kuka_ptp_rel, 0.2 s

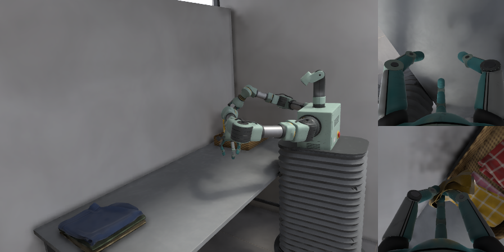R joints 93 36 -69 70 -146 88 7, 753 -298 1054, 70 -2 -71, -71 2 -70, 0, tips 0 -11 148, 4 4 148, -6 3 148. L joints 105 59 -93 116 -118 116 28, 427 301 937, 0 0 -100, 98 18 0, 76, tips 0 46 147, 40 -23 147, -41 -23 147. Torso joints 269. Base. Camera -313 1640 1492, 59 -77 -24, -80 -59 -8

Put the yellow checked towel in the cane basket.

R: PTP_REL {A1 2.70, A2 0.97, A3 -0.83, A4 1.91, A5 0.75, A6 3.70, A7 -0.78}
R: GRIP(54.9)
